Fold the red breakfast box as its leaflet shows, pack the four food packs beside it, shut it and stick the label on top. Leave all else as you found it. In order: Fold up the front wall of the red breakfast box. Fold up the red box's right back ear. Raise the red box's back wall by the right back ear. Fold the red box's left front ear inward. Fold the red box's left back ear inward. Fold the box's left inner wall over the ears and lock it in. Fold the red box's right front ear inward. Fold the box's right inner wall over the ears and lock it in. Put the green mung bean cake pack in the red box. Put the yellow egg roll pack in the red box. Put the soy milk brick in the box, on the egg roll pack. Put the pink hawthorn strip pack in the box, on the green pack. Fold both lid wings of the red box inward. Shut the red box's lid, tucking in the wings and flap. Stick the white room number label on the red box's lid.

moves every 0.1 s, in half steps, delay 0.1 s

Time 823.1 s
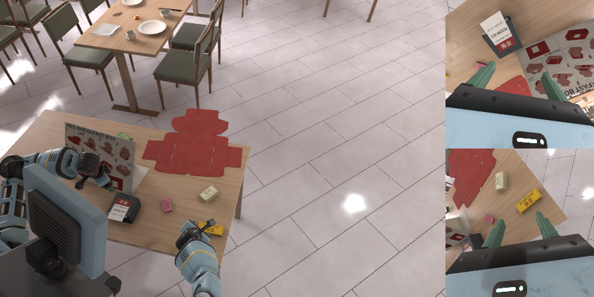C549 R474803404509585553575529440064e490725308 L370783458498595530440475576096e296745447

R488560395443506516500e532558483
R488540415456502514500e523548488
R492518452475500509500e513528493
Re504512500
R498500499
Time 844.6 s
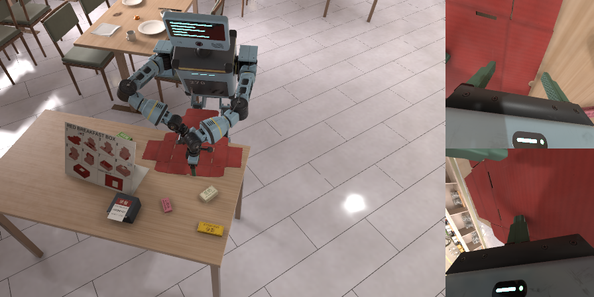C549 R466845563564575481424565500000e369769597 L461844525500600503488503401096e521779571

R499534502
R499538502503500504500
hold
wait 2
R500540500 L499504497
L499506497
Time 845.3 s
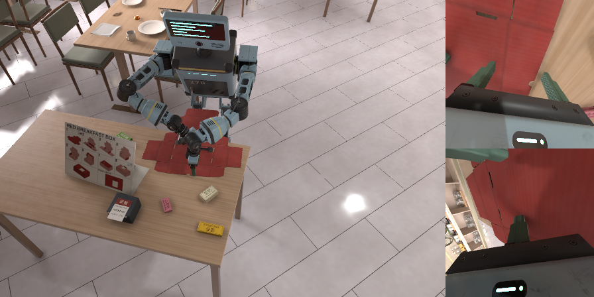C549 R466845563564574481425566500000e368769598 L461844525500600503488503401096e520779571

L499510497
L499512497
L499512497
L502510497
L502510497
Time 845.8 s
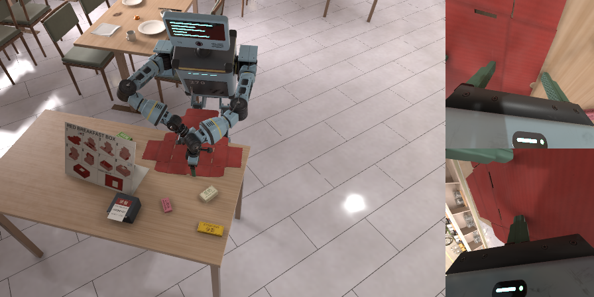C549 R466845563564574481425566500000e368769598 L461846525500600503488503401096e520780571

L500510496
L500510496e496496500
L500510496
L500510496
L501512498
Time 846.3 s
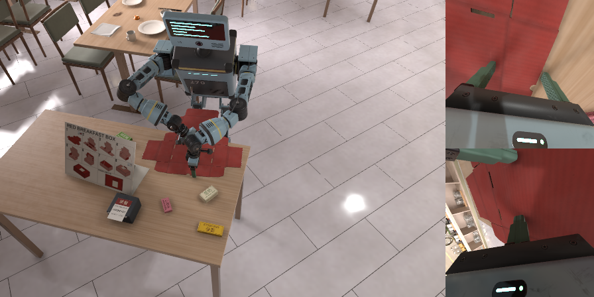C549 R466845563564574481425566500000e368769598 L461848525500600503488503401096e519780571

L502502497
hold
hold
hold
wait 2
L499504502
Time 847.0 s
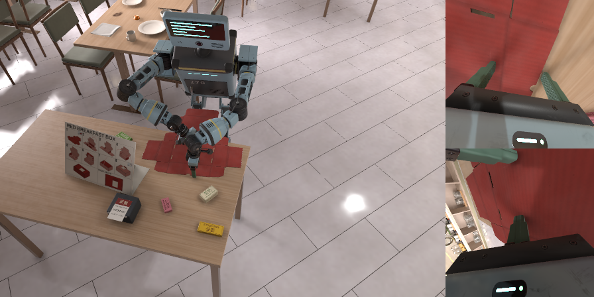C549 R466845563564574481425566500000e368769598 L461848525500600503488503401096e520780571

L500504512
L503506515503500499500
L503506511
hold
hold
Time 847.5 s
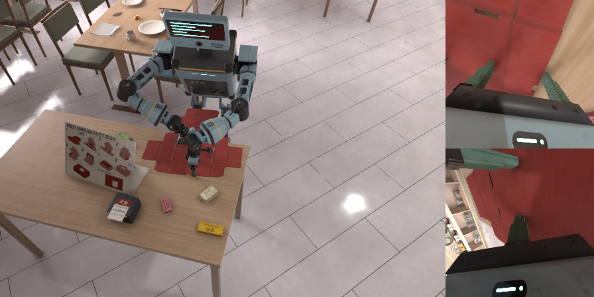C549 R466845563565574481425566500000e368769598 L461848526500600503488503401099e522780571

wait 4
L502502508
L502496505
L501490507503500499507
L502484508
L503480511
